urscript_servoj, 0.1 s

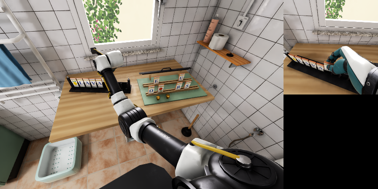R joints 56 -11 66 -6 -72 44, 733 -97 150, 25 47 -84, 88 -47 1, 2, tips 14 39 125, 24 55 126, 6 57 125, -10 43 56, -22 42 51. Torso joints 328. Base. Camera 90 -39 570, 62 -33 -72, -45 -89 2
servoj([0.9720, -0.1957, 1.1573, -0.1072, -1.2497, 0.7718])
rq_move(249)
set_thumb([0.014, 0.039, 0.125])
set_index([0.024, 0.055, 0.126])
set_middle([0.006, 0.057, 0.125])
set_ring([-0.010, 0.043, 0.056])
set_little([-0.022, 0.042, 0.051])
set_torso([0.328])
set_base([0.000, 0.000, 0.0000])

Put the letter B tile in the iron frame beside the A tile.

servoj([0.9747, -0.1968, 1.1486, -0.1142, -1.2469, 0.7761])
rq_move(255)
set_thumb([0.017, 0.054, 0.119])
set_index([0.023, 0.047, 0.123])
set_middle([0.006, 0.049, 0.122])
set_ring([-0.011, 0.044, 0.055])
set_little([-0.021, 0.041, 0.052])
